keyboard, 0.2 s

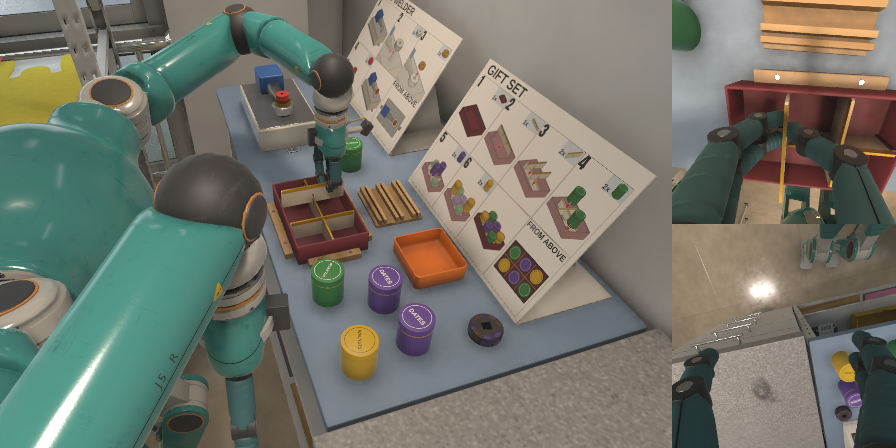R -84 445 265, 0 100 0, -14 0 99, 126, tips 0 -75 146, 12 74 147, -12 74 147. L -13 586 812, -3 100 8, 31 9 -95, 0, tips 0 9 145, 12 -5 146, -12 -6 146. Base. Camera 1517, 0 65 76, 100 0 0

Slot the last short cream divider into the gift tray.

L> f6
